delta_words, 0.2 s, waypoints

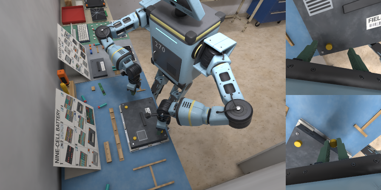R -23 892 674, 0 100 0, 36 0 93, 19. L 142 888 419, 0 100 0, 22 0 98, 80. Base. Camera 988, 4 81 59, 100 -5 0

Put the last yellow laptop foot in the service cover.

R right 60 near 25 ccw 4 close 19 L down 1 tipaway 0 B500500500
